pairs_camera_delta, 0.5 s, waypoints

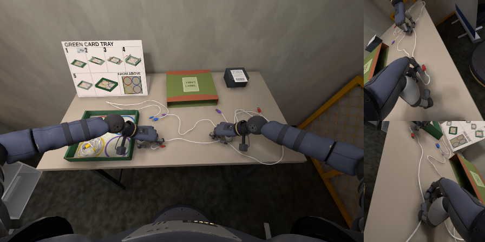R 183 100 747, -1 58 82, -89 -37 25, 3, tips 17 34 106, 18 60 108, 6 44 75, -10 40 66, -21 39 59. L -143 119 706, -1 59 81, -98 16 -13, 29, tips 16 -17 107, 16 -78 107, 6 -43 74, -10 -40 66, -21 -39 59. Base. Head 0 54. Camera 1461, 0 -58 -81

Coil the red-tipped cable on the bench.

R: position x=+0 y=+2 z=+2 rotation rx=-0.2 ry=+0.1 rz=-0.2 grip=+1 thumb thumb_x=+0 thumb_y=-1 thumb_z=+0 index index_x=-1 index_y=+1 index_z=+2 middle middle_x=+0 middle_y=+0 middle_z=+0 ring ring_x=+0 ring_y=+0 ring_z=+0 little little_x=+0 little_y=+0 little_z=+0 | L: position x=+3 y=+2 z=-1 rotation rx=+0.7 ry=+32.0 rz=+46.4 grip=-1 thumb thumb_x=-1 thumb_y=+0 thumb_z=+0 index index_x=+0 index_y=+0 index_z=+0 middle middle_x=+0 middle_y=+0 middle_z=+0 ring ring_x=+0 ring_y=+0 ring_z=+0 little little_x=+0 little_y=+0 little_z=+0 | base forward=+0 left=+0 turn_left=-0.1
